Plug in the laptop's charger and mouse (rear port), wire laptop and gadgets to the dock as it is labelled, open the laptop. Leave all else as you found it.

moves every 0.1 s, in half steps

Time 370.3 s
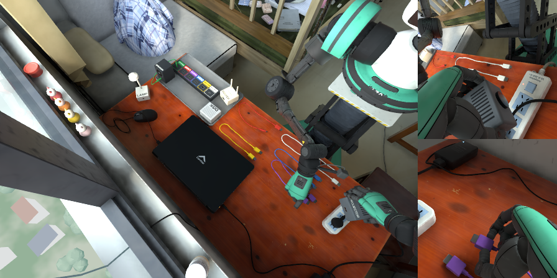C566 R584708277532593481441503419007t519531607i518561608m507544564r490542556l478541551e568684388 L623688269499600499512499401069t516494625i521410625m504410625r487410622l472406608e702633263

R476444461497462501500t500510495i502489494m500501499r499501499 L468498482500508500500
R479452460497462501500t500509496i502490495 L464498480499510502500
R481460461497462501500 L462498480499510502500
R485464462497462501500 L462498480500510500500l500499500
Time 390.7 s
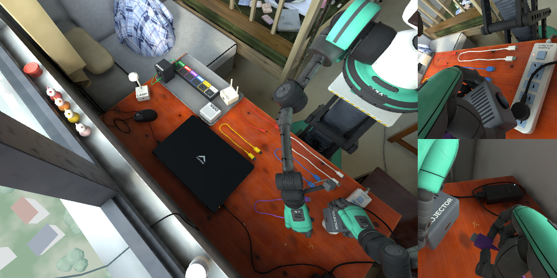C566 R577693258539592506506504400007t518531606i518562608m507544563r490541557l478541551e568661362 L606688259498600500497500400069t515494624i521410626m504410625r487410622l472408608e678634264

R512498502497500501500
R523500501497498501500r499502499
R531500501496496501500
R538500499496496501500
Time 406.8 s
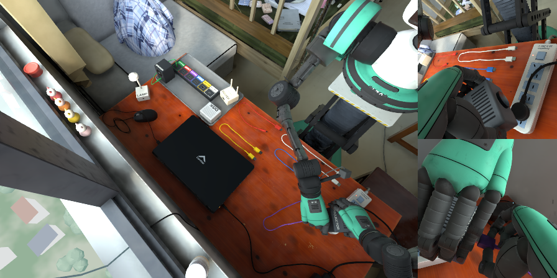C566 R590694258534592481499480402005t515534605i518563608m507545563r490543556l478542551e567674373 L606688259498600500497500400069t517494624i522410626m505410625r488410622l473407608e678634264

hold
hold
R506496500
hold
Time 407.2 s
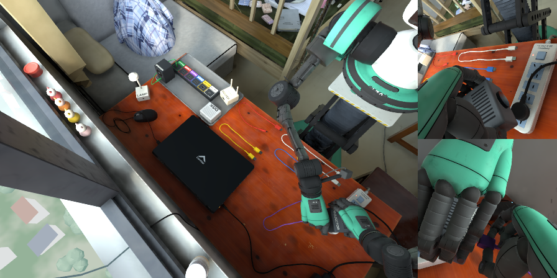C566 R590693258533592481498480402005t515534605i518563608m507545563r490543556l478542551e567674373 L606688259498600500497500400069t517494624i522410626m505410625r488410622l473407608e678634264

hold
hold
R506494500498500499500
R506492500496500499500
R506492502
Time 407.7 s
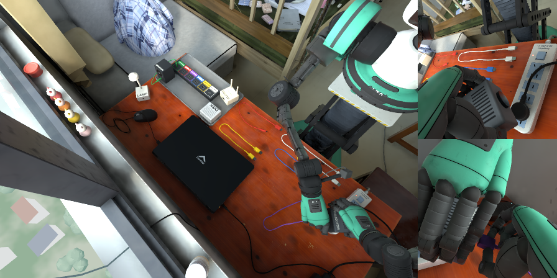C566 R590693258534592480498479402005t515534605i518563608m507545563r490543556l478542551e568674373 L606688259498600500497500400069t517494625i522410626m505410625r488410622l473407608e678634263

hold
R506492500498500499500
R508492500496500499500
hold
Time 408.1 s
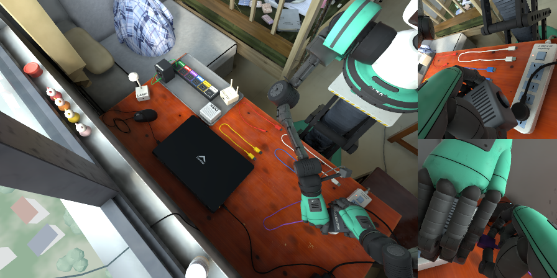C566 R590693258534592478498478403005t515535605i518563608m507545563r490543556l478542551e567674374 L606688259498600500497500400069t517494625i522410626m505410625r488410622l473407608e678634263

hold
hold
hold
Lt500439479l501502501
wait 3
R508496500t508525486
R508498500
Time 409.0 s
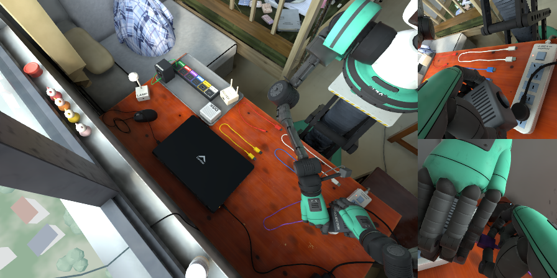C566 R590693258534592478498478403005t515535605i518563608m507545563r490543556l478542551e567675374 L606688259498600500497500400069t517494624i522410626m505410625r488410622l474408608e678634263

R508498500
R508498500
R508500500
R506502500
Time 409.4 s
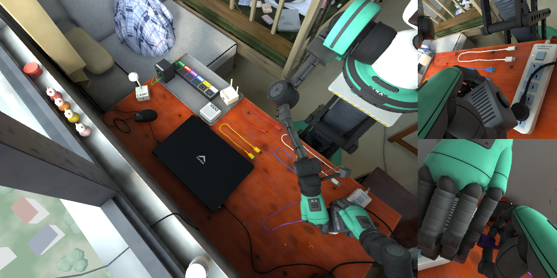C566 R590694258534591478498478403005t516535605i518563608m507545563r490543556l478542551e568675374 L606688259498600500497500400069t517494624i522410626m505410625r488410622l474408608e678634263

hold
R508500500
R508498500
hold
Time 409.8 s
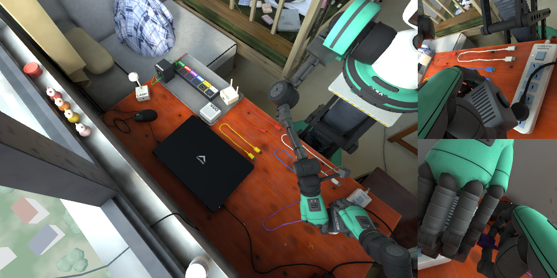C566 R590695258534591478498478403005t517535605i518563608m507545563r490543556l478542551e568675374 L606688259499600500497500400069t517494624i522410626m505410625r488410622l474408608e678634264

Ll499502501
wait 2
R506494500
R506490500
R507488498
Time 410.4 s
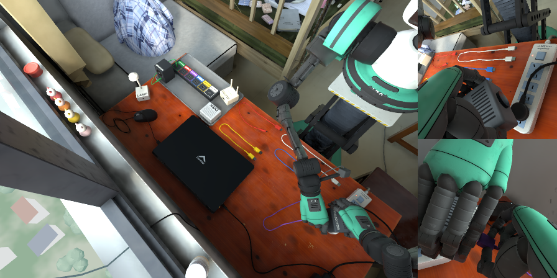C566 R590694258534591478498478403005t517534605i518563608m507545563r490543556l478542551e568675374 L606688259499600500497500400069t517494624i522410626m505410625r488410622l473408608e678634263

R509488499
R509488499497498501500
R508486500496498501500
Ri509470473
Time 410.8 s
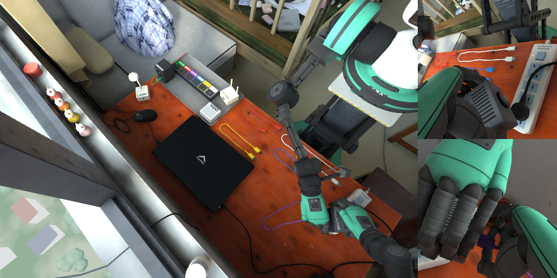C566 R590693258533592478498477403005t517534606i518563608m507545563r490543556l478542551e567675374 L606688259498600500497500400069t517494624i522410626m505410625r488410622l473408608e679634263

R509488499496500499500
R509490499496500499500
R508490500494500498500
R508492500494500500500
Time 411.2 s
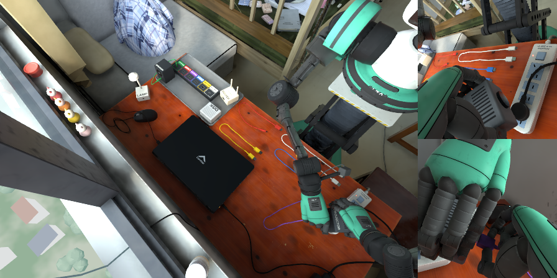C566 R590693258534591476498475403005t516534606i518563608m507545563r490543556l478542551e567676375 L606687259498600500497500400069t517494624i522410626m505410625r488410622l474408608e679634263

R508496500494500500500 Lt499439479r501509500
R508498500494498498500
R509498499494498498500
hold
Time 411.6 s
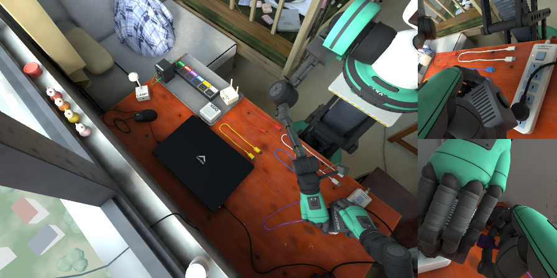C566 R590693258534590472498471404005t516534606i518563608m507545563r490543556l478542551e568677376 L606688259498600500497499400069t517494624i522410626m505410625r489410622l474408608e679634263

R508496500496500501500
hold
hold
hold
hold
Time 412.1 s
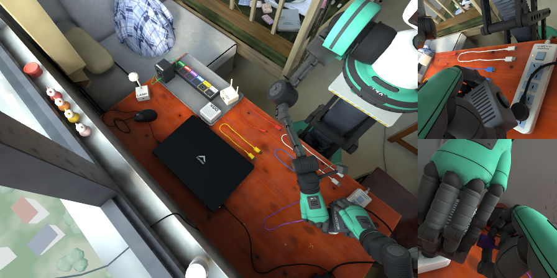C566 R590693258533590470498469405005t516534606i518563608m507545563r490543556l478542551e568677377 L606688259498600499497499400069t517494624i522410626m505410625r489410622l474408608e678634263

hold
R506494500504500499500
R504494499509500499500
R504494499508498500500
R503494499509498505500
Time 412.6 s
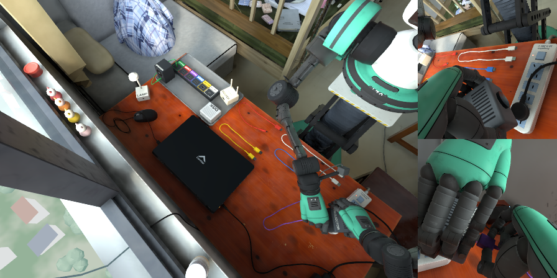C566 R590693258533591475498474404005t517534606i518562607m507545563r490543556l478542551e568676375 L606688259498600500497499400069t517494624i522410626m505410625r489410622l474408608e678634263

R503494499508498507500
R503494499506498508500
R504496499506498508500
R505496497503498509500
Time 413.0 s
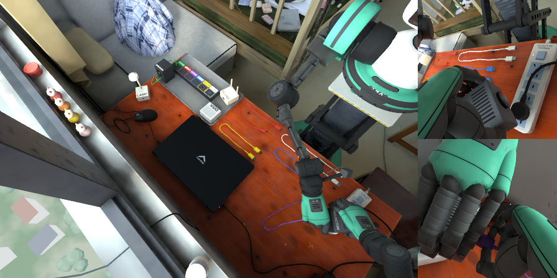C566 R589693258528594480501479402005t518534606i518562607m507545563r490543556l478542551e567673373 L606688259498600499497499400069t517494624i522410626m505410625r488410622l473408608e678634264

R505496497501498509500
R504496499500498508500
hold
R504496499
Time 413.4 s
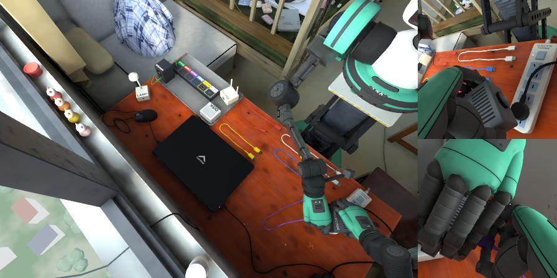C566 R589694258524595481503479402005t519534606i518562607m507545563r490543556l478542551e567673373 L606688259498600499497499400069t517494624i522410626m505410625r488410622l473408608e678634264

Lr500509500l501502501
hold
hold
R504496501501500503500 Ll500503501
R501496503
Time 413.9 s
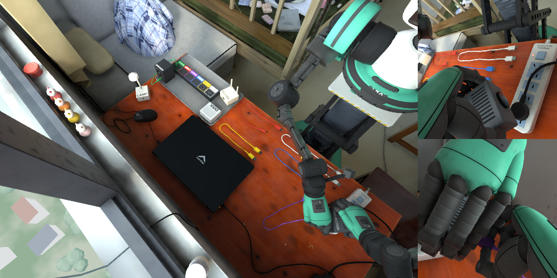C566 R589693258523595481503480402005t519534606i518562607m507545563r490543556l478542551e567672372 L606688259498600499497499400069t516494624i522410626m505410625r488410622l474408608e678634264

R501496503499500502500
R503496503497500503500
R503498503496500501500
hold
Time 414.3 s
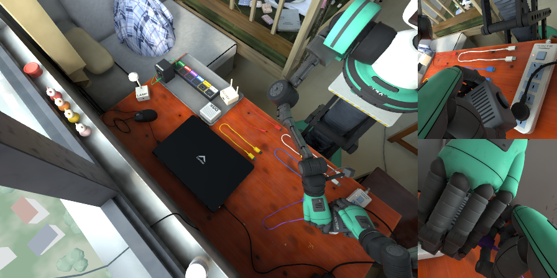C566 R588693258522595479504478403005t519534606i518562607m507545563r490543556l478542551e566673373 L606688259498600500497500400069t516494624i522410626m505410625r488410622l474408608e678634264

R503498499500500500500
R503498497504500501500
R503498497504500499500
R503496497504500499500
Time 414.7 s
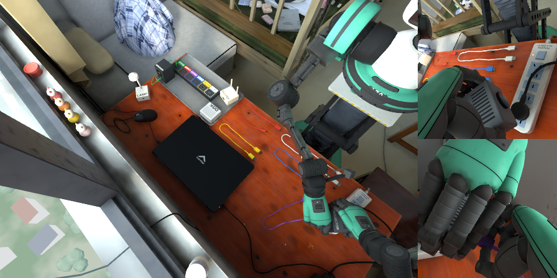C566 R588694258522596481504480402005t519534606i518562607m507545563r490543556l478542551e567672372 L606688259498600499497499400069t516494624i522410626m505410625r488410622l474408608e678634264

R504496501
R505498504497500501500
R505498504496500501500
hold
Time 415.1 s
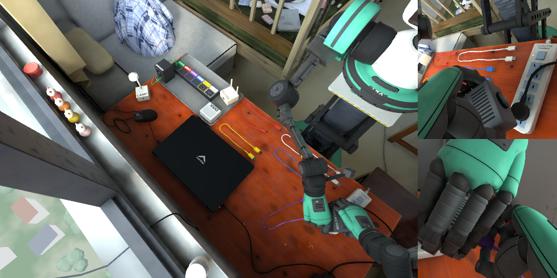C566 R588694258521596480504479402005t519534606i518562607m507545563r490543556l478542551e567673373 L606688259498600500497500400069t516494624i522410626m505410625r488410622l474408608e678634264

R504496499
R505496497
R507494498t503526486i508470474
hold
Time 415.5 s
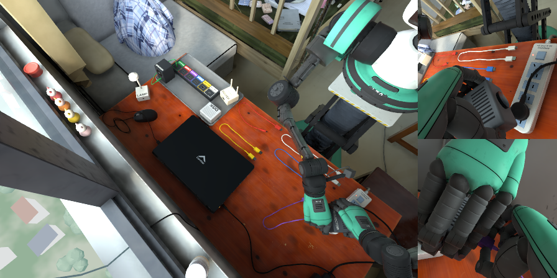C566 R589693258521596480504479402005t519534606i518562607m507545563r490543556l478542551e567673373 L606688259498600500497499400069t516494624i522410626m505410625r488410622l474408608e678634264

R508494500
hold
R510496501
hold
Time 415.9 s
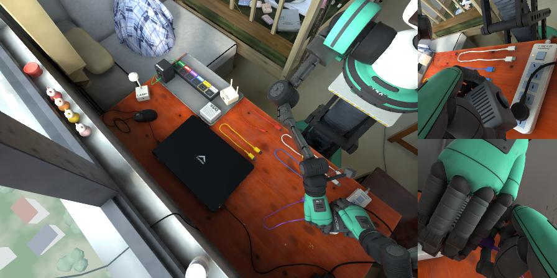C566 R589693258521596480503479402005t518534606i518562607m507545563r490543556l478542551e567673373 L606688259499600500497500400069t516494624i522410626m505410625r488410622l474408608e678634264

hold
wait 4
R509496499498500499500 Lt502439479l499503501
R511496499496498499500
hold
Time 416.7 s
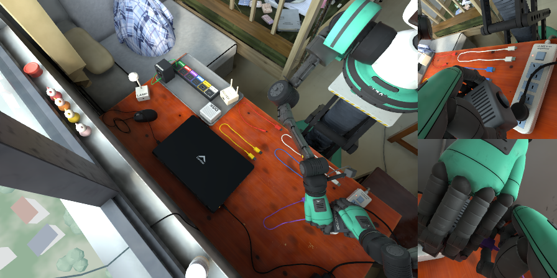C566 R589693258521595479503478403005t518533606i518562607m507545563r490543556l478542551e567673373 L606688259499600500497500400069t517494624i522410626m505410625r488410622l473408608e678634264

R510496501498498499500
R512496502
R513496500502498501500
hold
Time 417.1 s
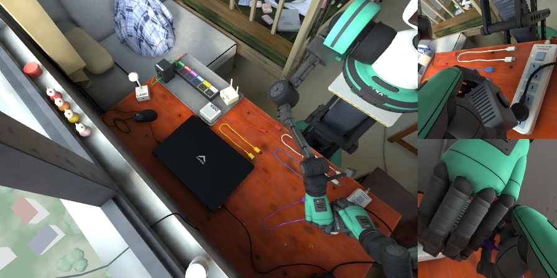C566 R590693258521596480504478402005t517533606i518562607m507545563r490543556l478542551e567673373 L606688259499600500497500400069t517494624i522410626m505410625r488410622l473409608e678634264

hold
R513498500
R512496502498500499500
hold
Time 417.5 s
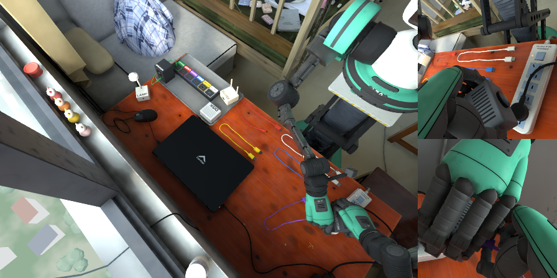C566 R590693258521595479504478403005t517534606i518562607m507545563r490543556l478542551e567673373 L606688259499600500497500400069t518494624i522410626m505410625r488410622l473409608e678634264

R510496501498498499500
R510496501498498499500
Rt504526485 Lt499439479l500503501
hold
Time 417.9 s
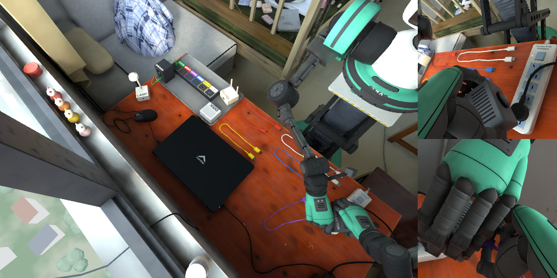C566 R590693258522595479504478403005t517534606i518562607m507545563r490543556l478542551e567673373 L606688259499600500497499400069t517494624i522410626m505410625r488410622l473409608e678634263

hold
hold
R504498499
R500498500
R500496500
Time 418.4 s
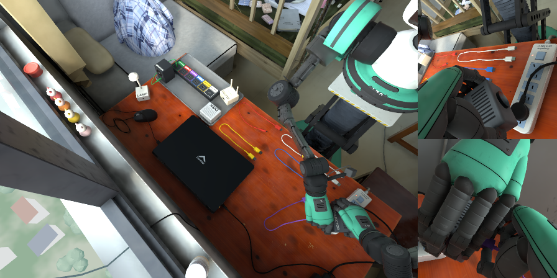C566 R590693258522595479504477403005t517534606i518562607m507545563r490543556l478542551e567673373 L606688259499600499497499400069t517494624i522410626m505410625r488410622l473409608e678634264

hold
R502496501
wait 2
R504498501
hold
Rt503517492i505479486
R500498500t501503499i501496498
